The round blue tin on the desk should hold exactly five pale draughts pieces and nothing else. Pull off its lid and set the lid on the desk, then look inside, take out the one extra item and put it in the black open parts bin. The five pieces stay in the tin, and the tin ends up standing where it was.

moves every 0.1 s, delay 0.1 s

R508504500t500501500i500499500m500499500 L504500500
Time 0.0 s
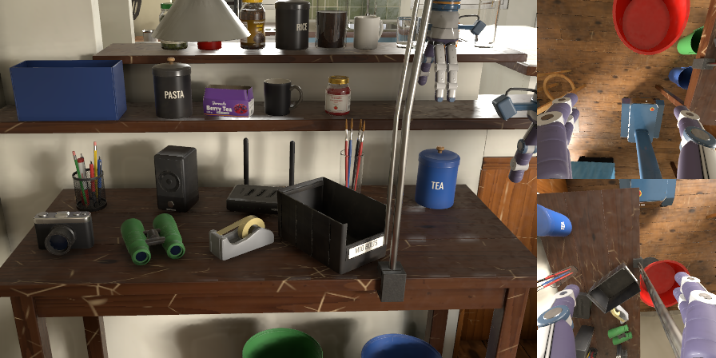C522 R579561531497600500503500400126t500425646i512574647m488574647e666509533 L584573418500600500497500600126t500575645i512426647m488426647e670508421

R512510508t500512500i500488500m500488500
R513512519500500500500
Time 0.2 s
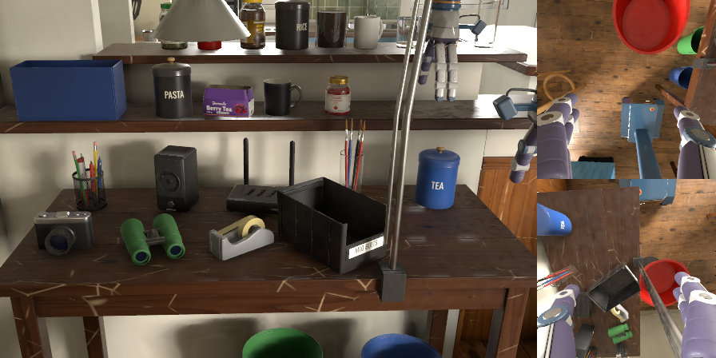C522 R580563531497600500503500400126t500428646i512571647m488571647e667508534 L584573418500600500497500600126t500575645i512426647m488426647e670509421

R516517531t500511499i500489499m500489499
R519522539t500507499i500490499m500490499 L505499501
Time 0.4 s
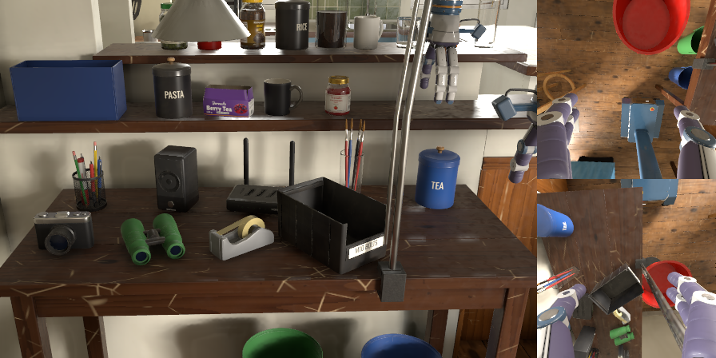C522 R582566537497600500503500400108t500437646i512562647m488562647e670505538 L584573418500600500497500600126t500575645i512426647m488426647e670509421

R520523544t500506500i500489500m500489500
R521523544t500506500i500488500m500488500
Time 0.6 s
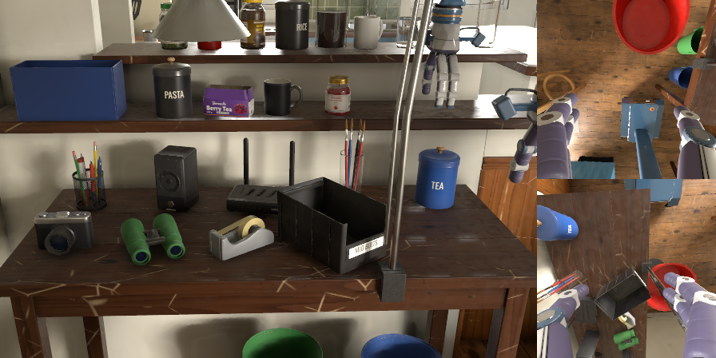C522 R586571546497600500503500400098t500441645i512556646m488556646e673503544 L584573418500600500497500600126t500575645i512426647m488426647e670509421

R521524545t500506500i500488500m500488500
R520524544501501499500t500507500i500488500m500488500
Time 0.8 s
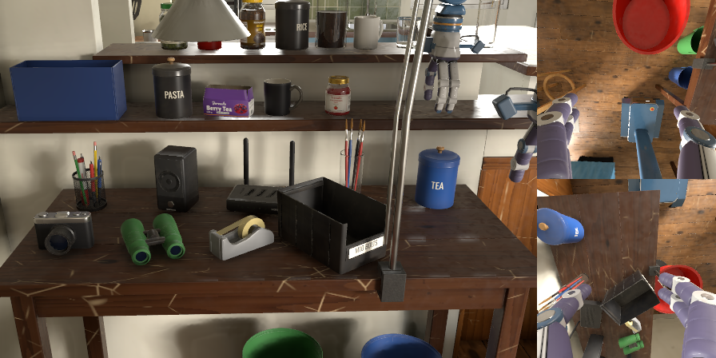C522 R590577556497600499503499400087t500444646i512549647m488549647e676501551 L584573418500600500497500600126t500575645i512426647m488426647e670509421

R520524544t500508500i500488500m500488500
R521524545t500509500i500488500m500488500
